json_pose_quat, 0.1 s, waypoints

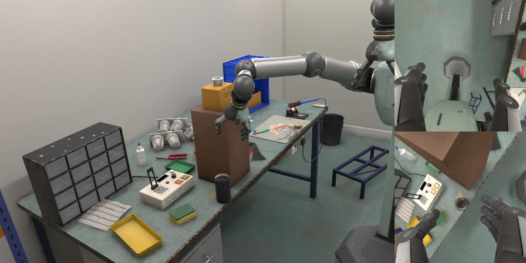R 669 -495 319, -14 -42 -90, -70 68 -21, 81, tips 0 -50 145, 23 48 147, 0 48 147, -23 48 147. L 485 -29 517, 0 0 -100, 0 -100 0, 126, tips 0 76 145, 23 -74 147, 0 -74 147, -23 -74 147. Camera 1613 308 870, -63 -67 -40, -69 71 -10
{"right": {"position": [0.669, -0.495, 0.319], "rotation": [0.145, 0.358, -0.906, 0.174], "gripper": 0.081, "thumb": [0.000, -0.050, 0.145], "index": [0.023, 0.048, 0.147], "middle": [0.000, 0.048, 0.147], "ring": [-0.023, 0.048, 0.147]}, "left": {"position": [0.485, -0.029, 0.517], "rotation": [0.001, -1.000, 0.000, 0.001], "gripper": 0.126, "thumb": [0.000, 0.076, 0.145], "index": [0.023, -0.074, 0.147], "middle": [0.000, -0.074, 0.147], "ring": [-0.023, -0.074, 0.147]}}

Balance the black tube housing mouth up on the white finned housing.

{"right": {"position": [0.689, -0.497, 0.254], "rotation": [0.171, 0.452, -0.856, 0.184], "middle": [0.000, 0.049, 0.147]}, "left": {"position": [0.484, -0.029, 0.517]}}
